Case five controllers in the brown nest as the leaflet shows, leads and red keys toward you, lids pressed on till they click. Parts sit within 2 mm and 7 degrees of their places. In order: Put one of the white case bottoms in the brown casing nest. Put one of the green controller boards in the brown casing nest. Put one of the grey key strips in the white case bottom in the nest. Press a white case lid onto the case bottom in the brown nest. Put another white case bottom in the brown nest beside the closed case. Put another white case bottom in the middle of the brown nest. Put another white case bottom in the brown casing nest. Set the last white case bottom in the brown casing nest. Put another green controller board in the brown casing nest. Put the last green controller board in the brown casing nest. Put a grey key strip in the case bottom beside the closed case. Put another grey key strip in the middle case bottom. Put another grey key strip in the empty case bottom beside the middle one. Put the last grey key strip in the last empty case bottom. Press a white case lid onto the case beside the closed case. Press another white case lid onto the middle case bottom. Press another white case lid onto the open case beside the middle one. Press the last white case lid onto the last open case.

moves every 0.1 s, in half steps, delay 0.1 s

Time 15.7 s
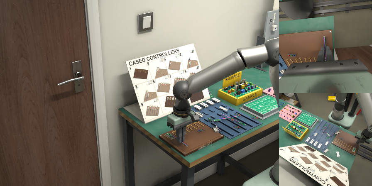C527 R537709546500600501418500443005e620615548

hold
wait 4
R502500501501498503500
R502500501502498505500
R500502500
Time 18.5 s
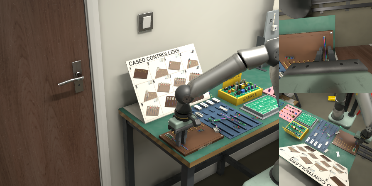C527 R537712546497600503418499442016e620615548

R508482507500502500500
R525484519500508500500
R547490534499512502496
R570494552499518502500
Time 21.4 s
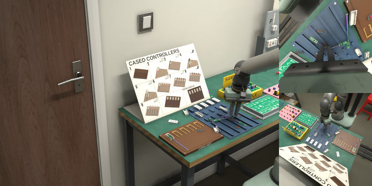C527 R602708594493600505400493500012e649608523

R500516500
R498518499
R498518499
R498514499
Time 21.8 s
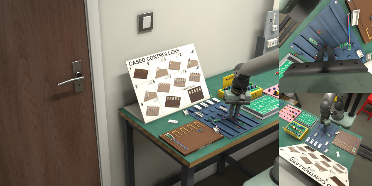C527 R602711594493600505400493500012e648608524

hold
R500502500
R500502500500500500488
hold
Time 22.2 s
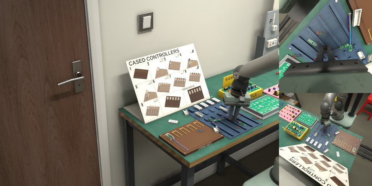C527 R601713594493600505400493500012e648608526

hold
hold
hold
hold
R500496500
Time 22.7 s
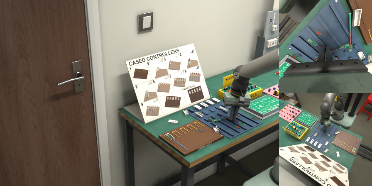C527 R601713594493600505400493500004e648608526

R500490500
R500484500
R500482500
R500484500
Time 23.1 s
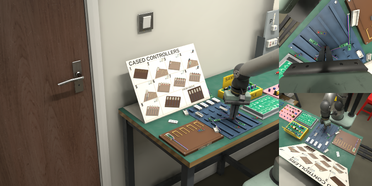C527 R601710594493600505400493500004e648608524

R499490502
R500496500
hold
hold
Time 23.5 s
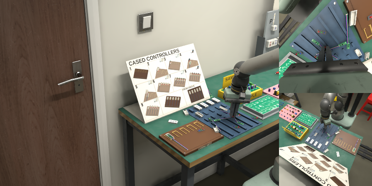C527 R601709594493600505400493500004e648608523

R500500500
hold
hold
R501502503492502503500
